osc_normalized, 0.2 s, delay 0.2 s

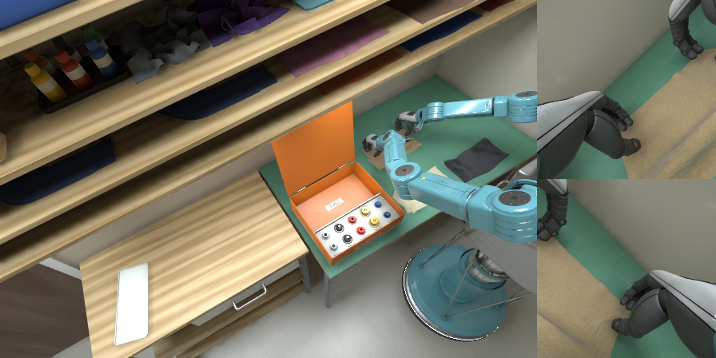R 632 -96 16, 1 0 -100, 100 2 1, 27, tips 15 25 125, 21 67 125, 4 68 125. L 617 96 16, 1 -1 -100, -100 1 -1, 26, tips 15 -27 124, 21 -68 125, 4 -68 125. Base. Camera 8 780 1178, 54 -15 -83, -48 -86 -16

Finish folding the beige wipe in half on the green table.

[-0.013, 0.001, 0.051, 0.000, 0.000, 0.000, 0.49, 0.000, 0.000, 0.000, 0.000, 0.000, 0.000, 0.000, 0.000, 0.000, -0.006, 0.008, 0.045, 0.000, 0.000, 0.000, 0.50, 0.000, 0.000, 0.000, 0.000, 0.000, 0.000, 0.000, 0.000, 0.000, 0.000, 0.000, 0.000]
